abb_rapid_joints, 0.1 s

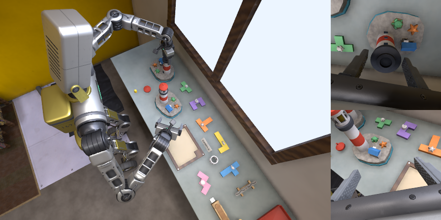R joints 1 42 -4 131 -116 71 -18, 398 -170 187, 46 59 -67, 79 -62 0, 110. L joints 90 42 -98 78 -89 82 -139, 527 256 173, 0 1 -100, -9 100 1, 70. Torso joints 436. Base. Camera 253 -471 1175, 13 36 -92, 94 -34 0
T_ROB_R: MoveAbsJ [0.8,42.1,-4.5,130.7,-116.4,71.0,-18.0], vmax, fine, tool0;
T_ROB_R: g_MoveTo 110.0;
T_ROB_L: MoveAbsJ [89.6,42.0,-98.4,78.1,-88.8,81.5,-138.8], vmax, fine, tool0;
T_ROB_L: g_MoveTo 69.7;
Set_torso [435.6];
Set_base [0.0,0.0,0.0];

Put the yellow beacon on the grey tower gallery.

T_ROB_R: MoveAbsJ [0.7,42.1,-4.4,130.6,-116.3,70.9,-18.1], vmax, fine, tool0;
T_ROB_L: MoveAbsJ [90.6,40.7,-97.8,75.5,-88.0,83.0,-140.2], vmax, fine, tool0;
